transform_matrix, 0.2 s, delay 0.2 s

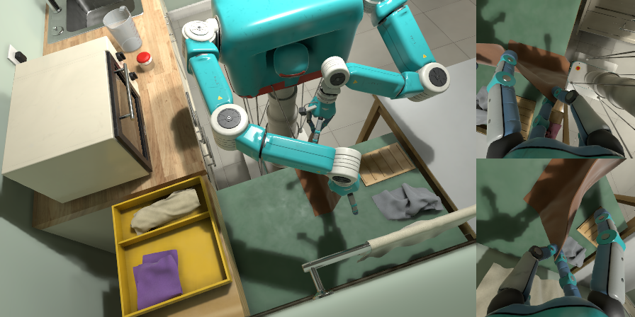R 520 16 937, -5 22 -97, 0 98 22, 0, tips 0 -4 123, 76 0 122, 0 3 127, -76 0 122. L 298 12 940, 21 -27 -94, -48 -87 14, 0, tips 0 1 124, 76 0 122, 0 -6 128, -81 0 120. Base. Camera 774 -264 1773, -48 0 -88, 25 96 -14
right matrix: -0.999 -0.001 -0.052 0.520 -0.012 0.976 0.216 0.016 0.050 0.217 -0.975 0.937; gripper: 0.000; thumb: 0.000 -0.004 0.123; index: 0.076 0.000 0.122; middle: 0.000 0.003 0.127; ring: -0.076 0.000 0.122
left matrix: 0.853 -0.477 0.211 0.298 -0.420 -0.868 -0.265 0.012 0.309 0.138 -0.941 0.940; gripper: 0.000; thumb: 0.000 0.001 0.124; index: 0.076 0.000 0.122; middle: 0.000 -0.006 0.128; ring: -0.081 0.000 0.120
base: 0.000 0.000 0.000

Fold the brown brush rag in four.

right matrix: -0.998 0.001 -0.055 0.519 -0.013 0.967 0.256 0.029 0.054 0.256 -0.965 0.926; thumb: 0.000 0.016 0.110; middle: 0.000 -0.031 0.102
left matrix: 0.852 -0.478 0.213 0.297 -0.425 -0.870 -0.250 0.025 0.305 0.123 -0.944 0.929; thumb: 0.000 -0.019 0.110; middle: 0.000 0.029 0.103; ring: -0.084 0.000 0.118
